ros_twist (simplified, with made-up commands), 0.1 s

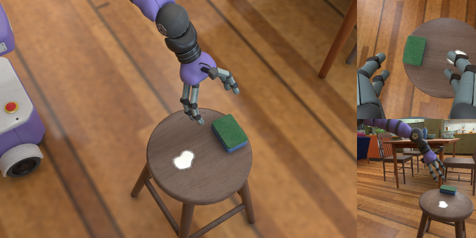R 517 -602 578, 19 -50 -84, -98 -16 -13, 109, tips 18 -63 147, 18 62 147, -18 62 147, -18 -63 147. Camera 101 -1059 1504, 29 43 -86, 85 -53 2

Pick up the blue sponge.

twist: {linear: {x: 0.055, y: -0.066, z: -0.063}, angular: {x: -0.18, y: 0.35, z: -0.09}}
gripper: {position: 0.110}
thumb: {thumb_x: 0.000, thumb_y: 0.000, thumb_z: 0.000}
index: {index_x: 0.000, index_y: 0.000, index_z: 0.000}
middle: {middle_x: 0.000, middle_y: 0.000, middle_z: 0.000}
ring: {ring_x: 0.000, ring_y: 0.000, ring_z: 0.000}
